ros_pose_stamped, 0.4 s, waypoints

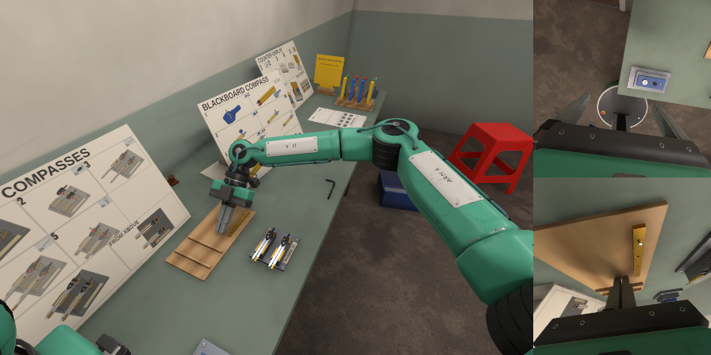R 661 -336 22, -1 67 -74, -100 -1 1, 2. L 492 92 238, 0 0 -100, 0 -100 0, 110. Base. Camera 325 53 579, 36 -70 -61, -89 -46 0
right_pose: {position: {x: 0.6611, y: -0.3362, z: 0.0218}, orientation: {x: -0.663, y: 0.657, z: 0.258, w: 0.251}}
right_gripper: {position: 0.0024}
left_pose: {position: {x: 0.4921, y: 0.0918, z: 0.2378}, orientation: {x: -1.000, y: 0.000, z: 0.001, w: 0.000}}
left_gripper: {position: 0.1100}
base: {forward: 0.0000, left: 0.0000, turn_left: 0.000}

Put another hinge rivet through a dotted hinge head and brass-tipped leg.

right_pose: {position: {x: 0.6639, y: -0.3264, z: 0.0317}, orientation: {x: -0.681, y: 0.674, z: 0.205, w: 0.202}}
right_gripper: {position: 0.0000}
left_pose: {position: {x: 0.4923, y: 0.0923, z: 0.2376}, orientation: {x: -1.000, y: 0.000, z: 0.001, w: 0.000}}
base: {forward: 0.0003, left: 0.0000, turn_left: 0.000}
